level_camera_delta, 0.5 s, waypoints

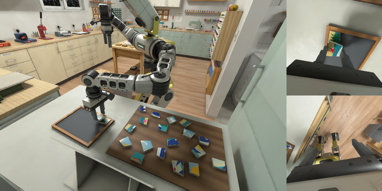R -250 214 989, 0 100 0, -46 0 89, 110. L -211 461 500, 1 100 0, -47 1 -88, 42. Base. Camera 510, 2 55 83, 100 -4 0

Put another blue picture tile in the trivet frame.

R501500500 L484504510500499501494 B500500500
